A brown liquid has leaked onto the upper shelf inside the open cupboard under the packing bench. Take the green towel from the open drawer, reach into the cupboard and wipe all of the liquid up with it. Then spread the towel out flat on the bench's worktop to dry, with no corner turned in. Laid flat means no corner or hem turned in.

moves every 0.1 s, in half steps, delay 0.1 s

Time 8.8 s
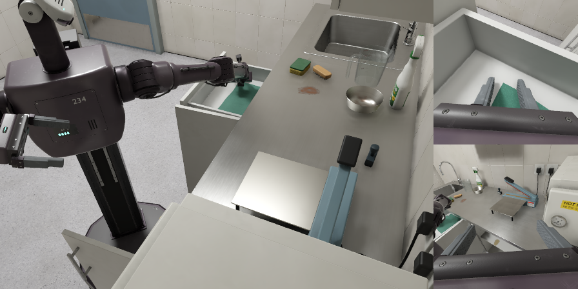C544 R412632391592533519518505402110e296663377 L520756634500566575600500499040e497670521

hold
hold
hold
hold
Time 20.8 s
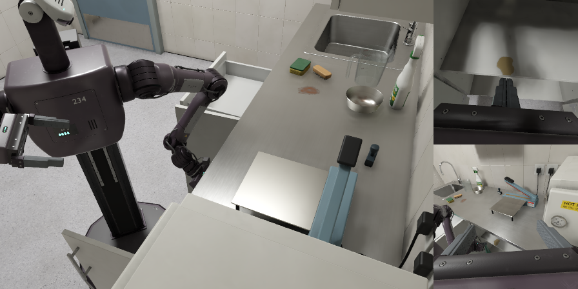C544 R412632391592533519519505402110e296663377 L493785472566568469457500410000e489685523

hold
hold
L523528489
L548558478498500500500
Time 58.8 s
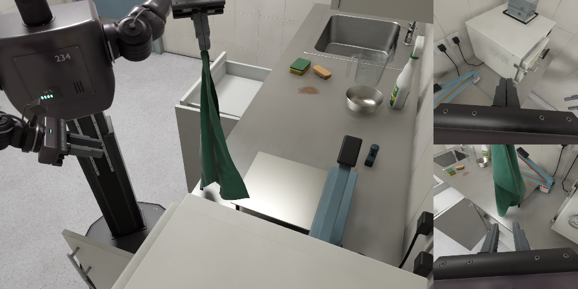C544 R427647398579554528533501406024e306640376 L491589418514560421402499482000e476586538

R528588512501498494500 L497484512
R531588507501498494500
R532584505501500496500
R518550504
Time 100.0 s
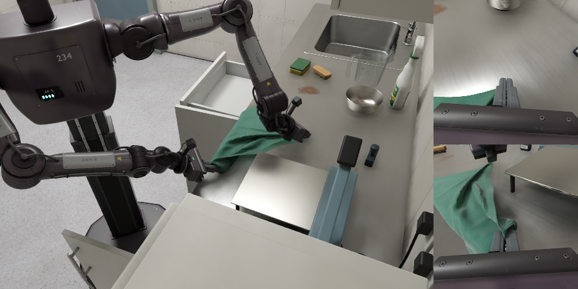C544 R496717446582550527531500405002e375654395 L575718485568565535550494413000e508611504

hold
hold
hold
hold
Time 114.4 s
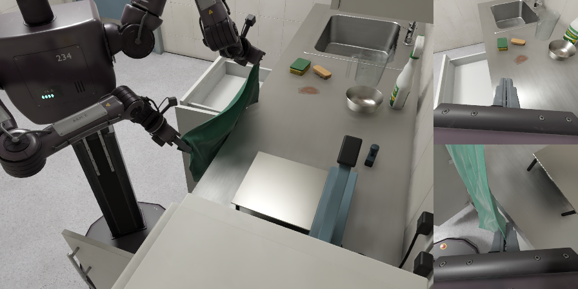C544 R470702453561579500545465418002e381640392 L531655516548559565573514433000e474558511

R520512480500486496500 L548556474483510495500
R526514473500488496500 L556566467486510497500
R526512473500494496500 L552562462490508497500
R524514474500498494500 L549562460494508496500
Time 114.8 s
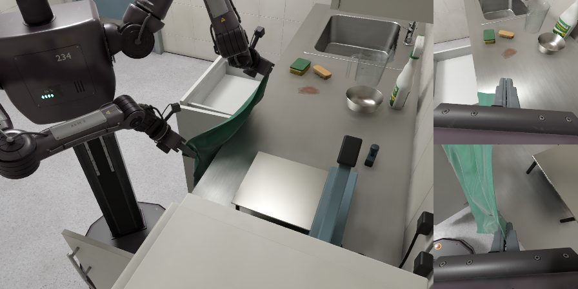C544 R475705448562578505550464421002e379638390 L541667510553563557569506428000e481563511

R521514477500500494500 L546560462496508495500
R521512477500504494500 L543562461497508497500
R522512479499506492500 L543564461499506498500
R524514483500506489500 L542566463499508498500
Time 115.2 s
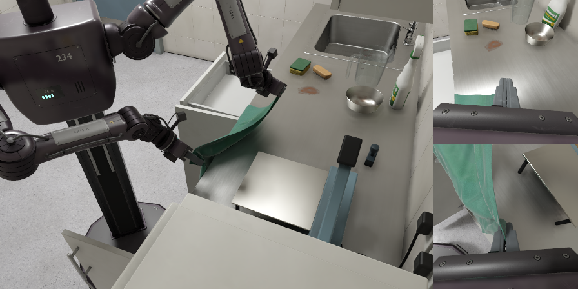C544 R480708442566575504548462421002e379639389 L552681501557563552566503425000e495575506

R524514483502506489500 L540568464497510499500
R520514486502506489500 L536570465496510500500
R519514487502506489500e495528508 L532572467496512500500
R521514488504506488500e491536510 L531574467496512500500
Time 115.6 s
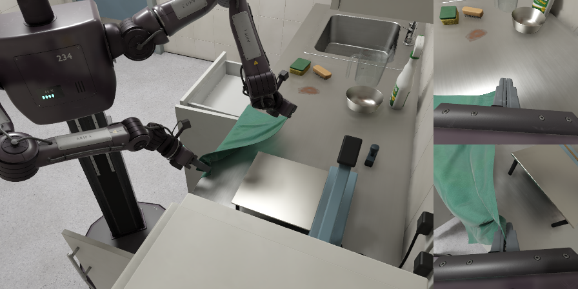C544 R486712439572570501541460418002e379640390 L561697493560564547560502420000e504591503

R520514491503504490500e497530514 L529574468496512500500
R520514491502504495500 L528574466496512500500
R520514491501504497500e507520519 L526568467496512500500
R512508493 L514542480
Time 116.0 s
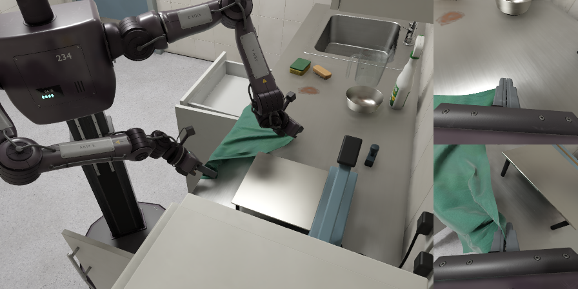C544 R491715436575566501535460415002e377647392 L568714485564566540553500415000e508607503

L502510493
hold
hold
hold
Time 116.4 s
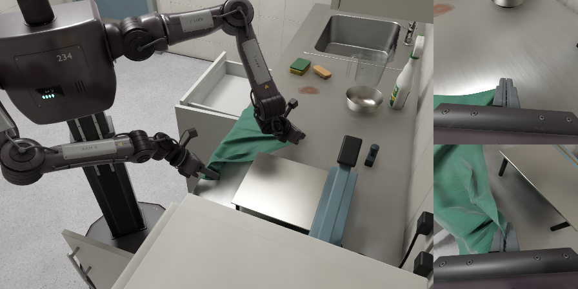C544 R492716436576565500535460415002e378648393 L570718483565566538552499414000e509612503

hold
R501500502 L500500500
L500500500
R498498501 L500498500499500498500
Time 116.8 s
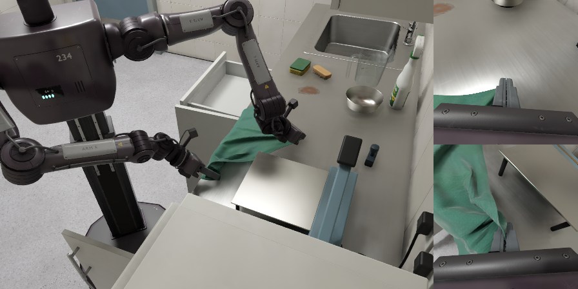C544 R493716436576566500535460415002e378648393 L570718483565566538552499414000e509612503

L498496501
hold
hold
hold
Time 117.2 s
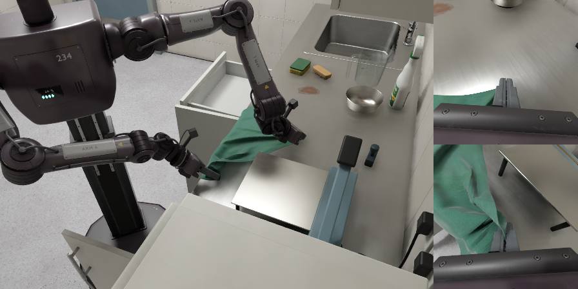C544 R493716435576566500535460415002e378648393 L570718483565565538552498414000e509612503

hold
hold
hold
hold
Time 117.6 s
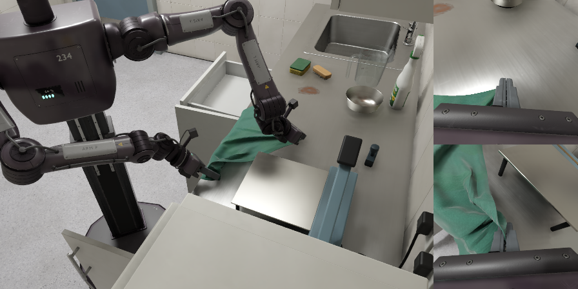C544 R493716435576566500535460415002e378648393 L570718483565565538552498414000e509612503

hold
hold
hold
hold
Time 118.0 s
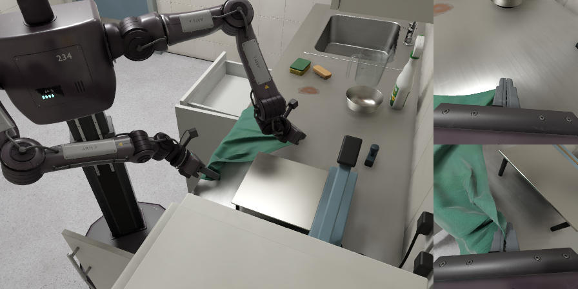C544 R493716435576566500535460415002e378648393 L570718483565565538552498414000e509612503

hold
hold
hold
hold
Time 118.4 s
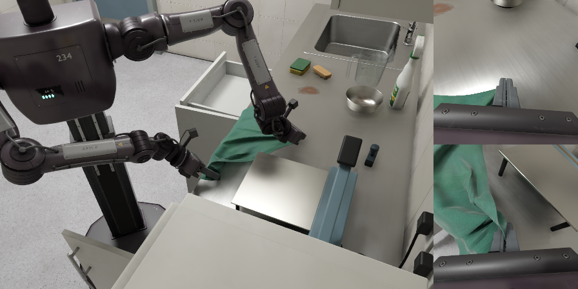C544 R493716435576566500535460415002e378648393 L570718483565565538552498414000e509612503

hold
hold
hold
hold
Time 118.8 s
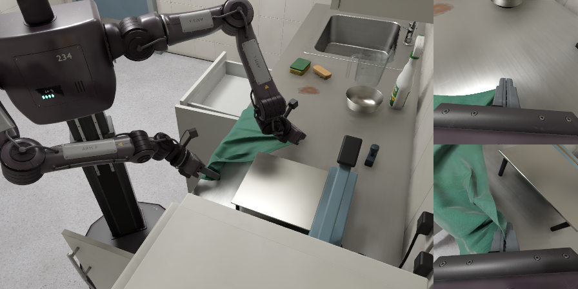C544 R493716435576566500535460415002e378648393 L570718483565565538552498414000e509612503

hold
hold
hold
hold
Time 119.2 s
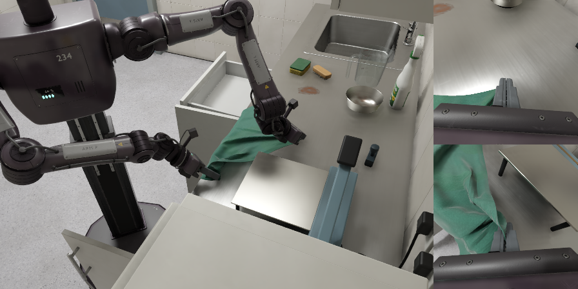C544 R493716435576566500535460415002e378648393 L570718483565565538552498414000e509612503

hold
hold
hold
hold
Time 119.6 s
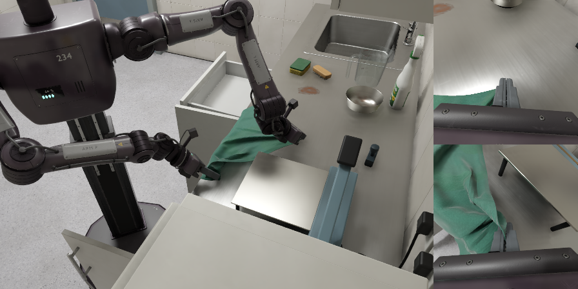C544 R493716435576566500535460415002e378648393 L570718483565565538552498414000e509612503

hold
hold
hold
R498498501500502500530
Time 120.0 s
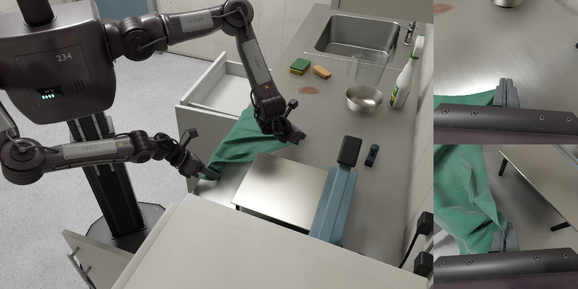C544 R493716435576566500535460415002e378648393 L570718483565565538552498414000e509612503

hold
hold
hold
hold
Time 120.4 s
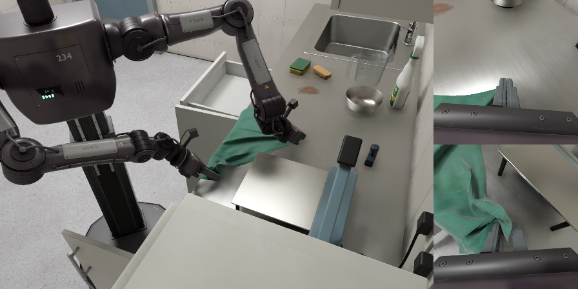C544 R493716435575566500534460415026e378648394 L570718483565565538552498414000e509612503

hold
hold
hold
hold
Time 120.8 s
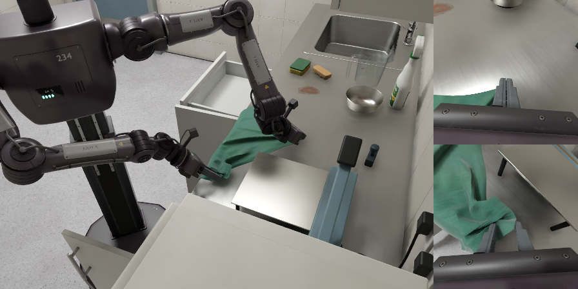C544 R493716435575566500534460415032e378648394 L570718483565565538552498414000e509612503

hold
R496498501
R484484502
R466464500
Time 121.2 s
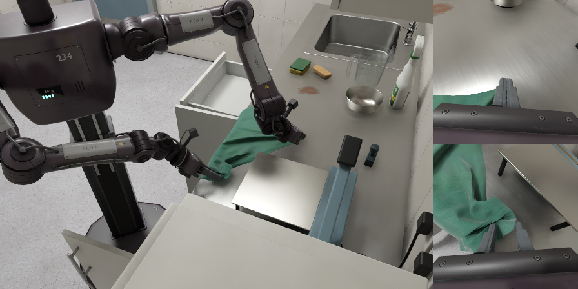C544 R492716436575566500534460415032e378648394 L570718483565565538552498414000e509612503

R454450498 L509496518
R448444498502500499500 L528496541501502497500
R444444493506500500500 L540496556
R441446485511502500500 L542498561502502499500
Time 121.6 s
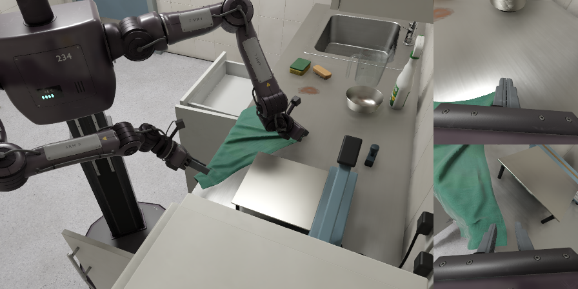C544 R481703434576565501534462414032e369644384 L576718490566565538551498414000e509609502

R434442477515504499500 L543498559503502497500
R428440471517504500500 L542498557
R424438468520504501500e419492464 L542496555501502497500
R422438467520504501500 L543496554503502497500
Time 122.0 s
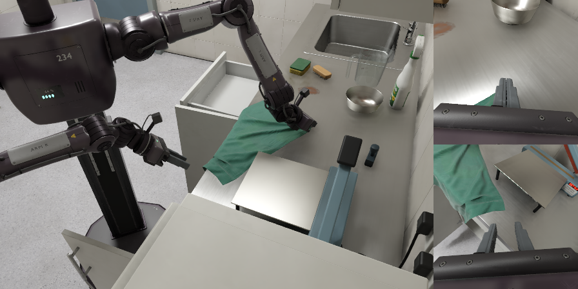C544 R468692429576565506532471410032e357642377 L585718501567563539550499414000e509608502

R422438469520504501500 L547496551
R422436469520504501500 L550498550
R422438469520504501500 L554498548501502497500
R422438469521504499500 L556498548501504497500
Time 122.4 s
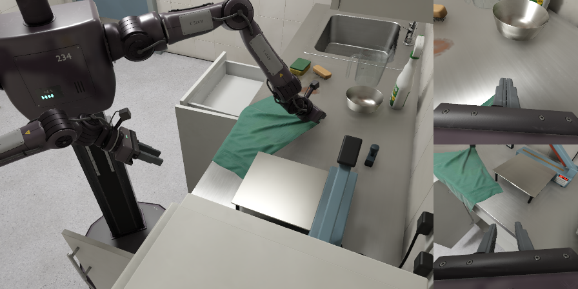C544 R451678422576564513529485406032e337639371 L596718512568562539550500413000e509610502

R424436468521504499500 L553498545499504498500
R424436468520504501500 L550496543499504496500
R445456478513502501500 L546498543500506496500
R476482492 L540500540500508496500
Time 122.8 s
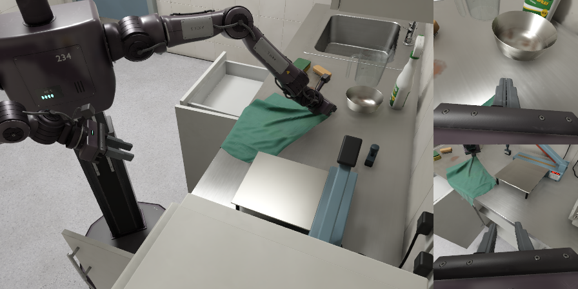C544 R435665415576562519526498403032e316632371 L609718522571560537547499412000e509618503

R496498500503500501500 L536500540500508496500
R501500502 L534498541500508496500
L524498530500506496500
L505496513
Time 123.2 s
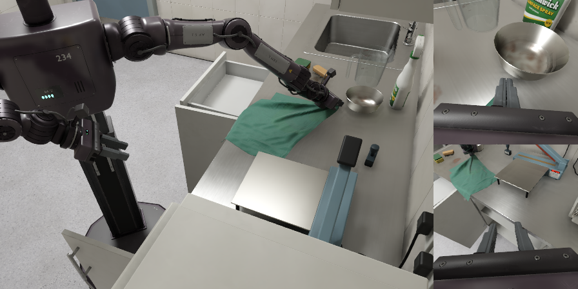C544 R434664414576562520526500403032e313631371 L617718531574558533542498409000e507627505

L494496502
hold
hold
hold
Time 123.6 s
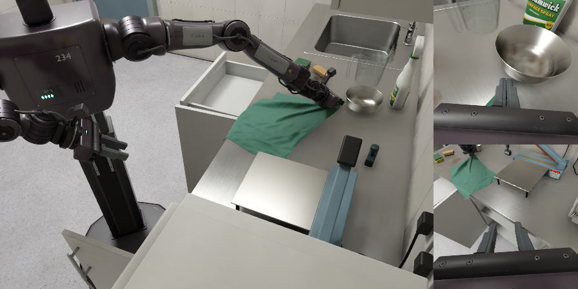C544 R434664414576562520526500403032e312631372 L618718531575557532541498409000e507629505

hold
hold
hold
L496496501
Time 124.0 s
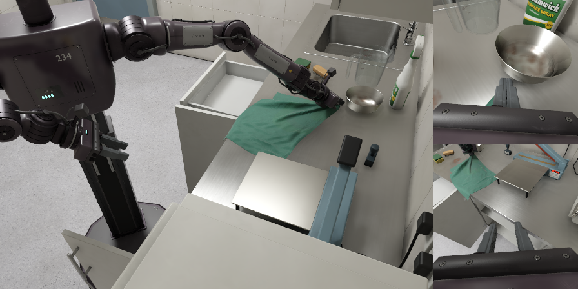C544 R434664414576562520526500403032e312631371 L618718531575557533541498409000e507629505

hold
hold
hold
hold
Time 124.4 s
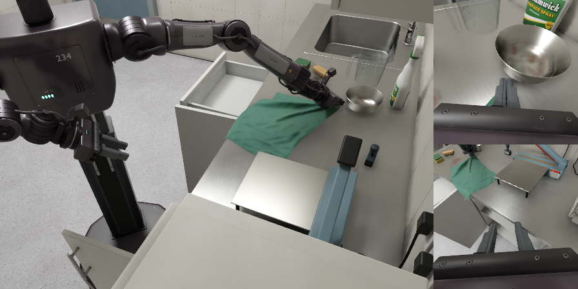C544 R434664414576562520526500403032e312631371 L618718531575558533541498409000e507629505

hold
hold
hold
hold
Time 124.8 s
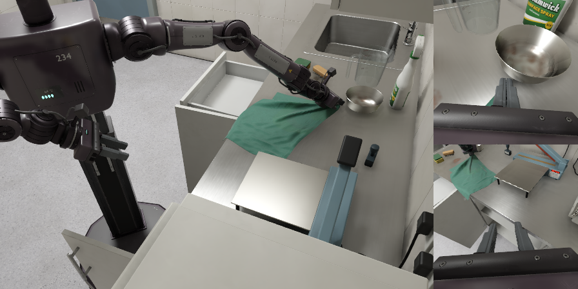C544 R434664414576562520526500403032e312631371 L618718531575558533541498409000e507629505

hold
hold
hold
hold
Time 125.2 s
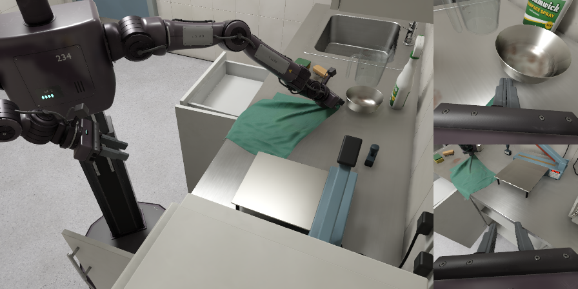C544 R434664414576562520526500403032e312631371 L618718531575557533541498409000e507629505

hold
hold
hold
hold
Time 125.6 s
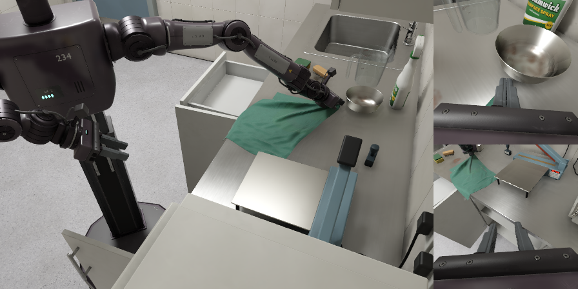C544 R434664414576562520526500403032e312631371 L618718531575557533541498409000e507629505

hold
hold
hold
hold
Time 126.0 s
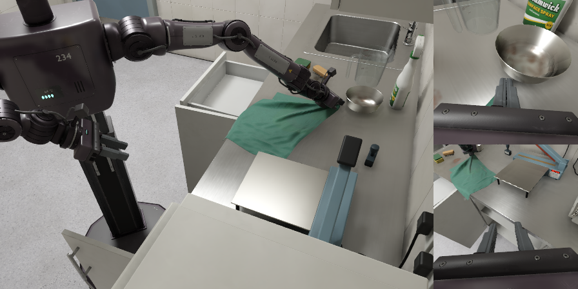C544 R434664414576562520526500403032e312631371 L618718531575558533541498409000e507629505

hold
hold
hold
hold
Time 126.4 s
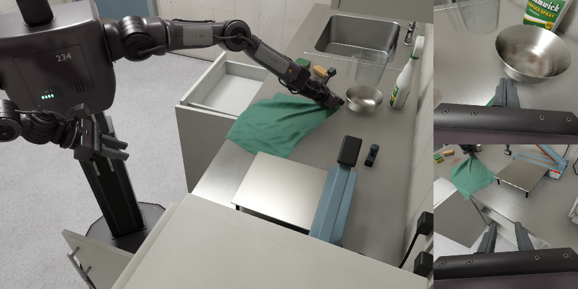C544 R434664414576562520526500403032e312631371 L618718531575558533541498409000e507629505

hold
hold
hold
hold
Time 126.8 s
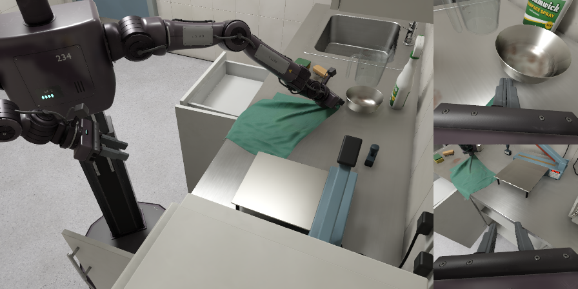C544 R434664414576562520526500403032e312631371 L618718531575558533541498409000e507629505

hold
hold
hold
hold
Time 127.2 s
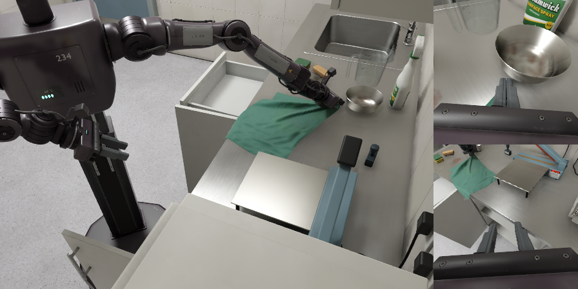C544 R434664414576562520526500403032e312631371 L618718531575558533541498409000e507629505

hold
hold
hold
hold
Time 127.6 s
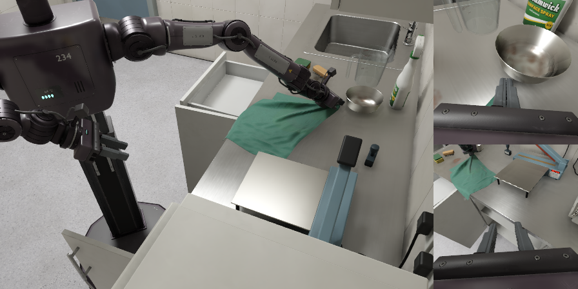C544 R434664414576562520526500403032e312631371 L618718531575558533541498409000e507629505

hold
hold
hold
hold
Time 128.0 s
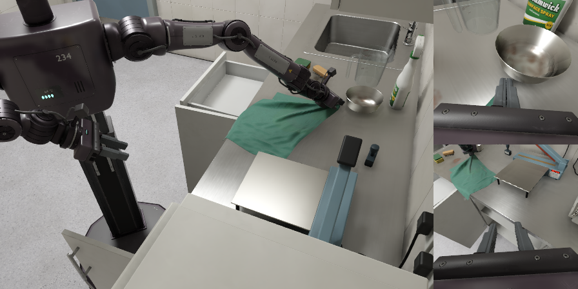C544 R434664414576562520526500403032e312631371 L618718531575558533541498409000e507629505

hold
hold
hold
hold
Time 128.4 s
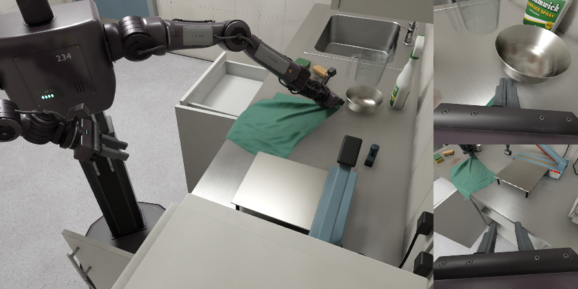C544 R434664414576562520526500403032e312631371 L618718531575558533541498409000e507629505

hold
hold
hold
hold
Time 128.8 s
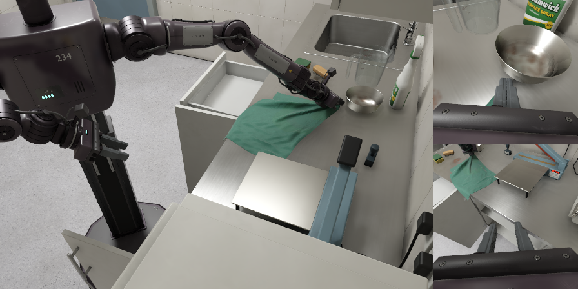C544 R434664414576562520526500403032e312631371 L618718531575558533541498409000e507629505

hold
hold
L499496522502504499500
L505498543503504497500
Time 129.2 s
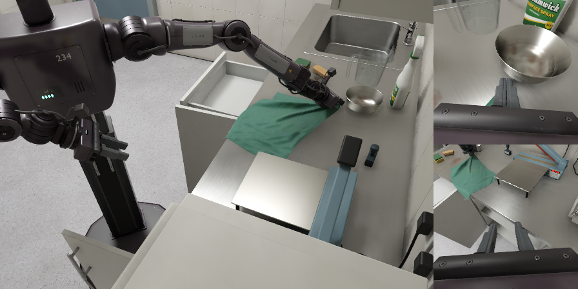C544 R434664414576562520526500403032e312631371 L618718533576557532540499408000e507629505

L508500550505504496500
L507500547503504497500
L501500527
hold
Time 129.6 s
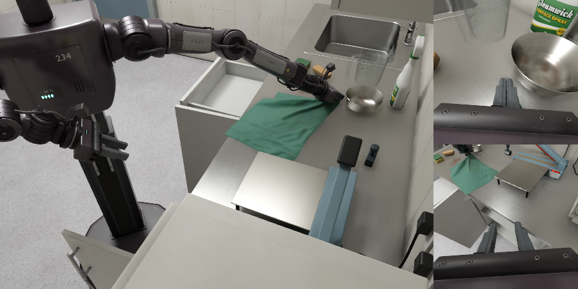C544 R434664415576562520526500403032e313631371 L620718542577555531538500407000e505636506

L494500500
hold
L496500500500500500500
hold
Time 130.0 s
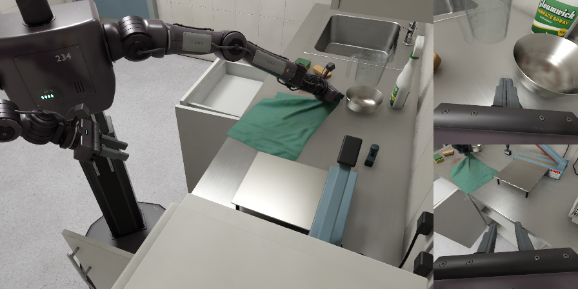C544 R434664414576562521526500403032e313631371 L620718542578555531538500407000e504638506

hold
hold
hold
hold
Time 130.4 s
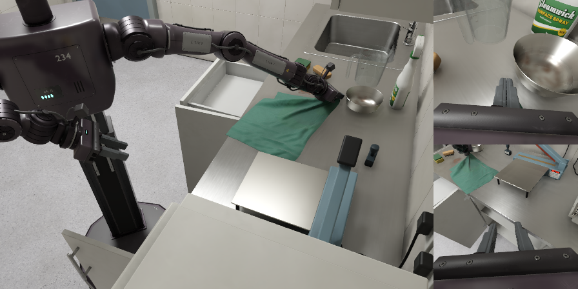C544 R434664414576562521526500403032e313631371 L620718542578555532538500407000e504638506

hold
hold
hold
hold
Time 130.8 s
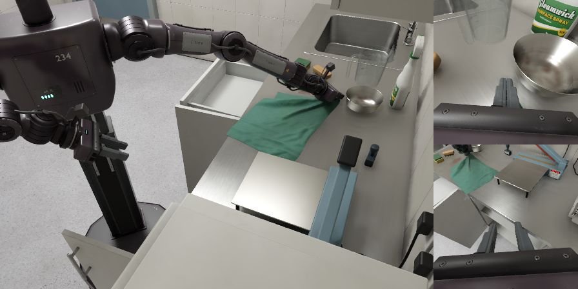C544 R434664414576562520526500403032e313631371 L620718542578555532538500407000e504638506

hold
hold
hold
hold
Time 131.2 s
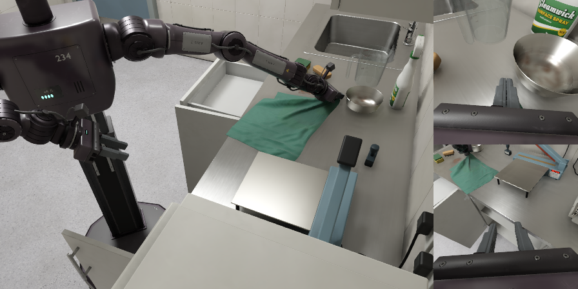C544 R434664414576562520526500403032e313631371 L620718542578555532538500407000e504638506

hold
hold
hold
hold
